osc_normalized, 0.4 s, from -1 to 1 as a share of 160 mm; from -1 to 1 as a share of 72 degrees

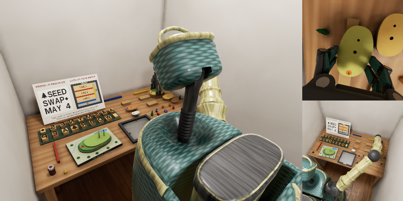R 855 -534 60, 14 -5 -99, -98 15 -14, 83. Base. Camera -219 348 740, 69 -54 -49, -59 -80 5

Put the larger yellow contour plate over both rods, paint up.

[-0.002, 0.005, 0.151, 0.039, 0.095, -0.003, -0.25, 0.000, 0.000, 0.000]
